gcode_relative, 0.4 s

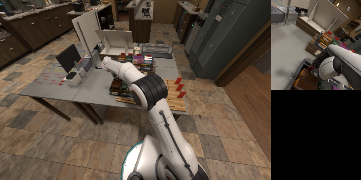R 536 628 101, 2 3 -100, 96 27 3, 0, tips 22 54 177, 34 75 178, 9 76 177, -15 61 80, -31 60 73. Base. Camera 11 191 712, 58 26 -77, 41 -91 0

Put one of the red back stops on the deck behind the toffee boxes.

G91 G1 X0.0 Y0.0 Z0.0 A0.0 B0.0 C0.0 S3.0
M100 (thumb) -2.7 -16.0 4.6
M100 (index) 2.0 9.2 3.0
M100 (middle) 0.9 9.8 3.4
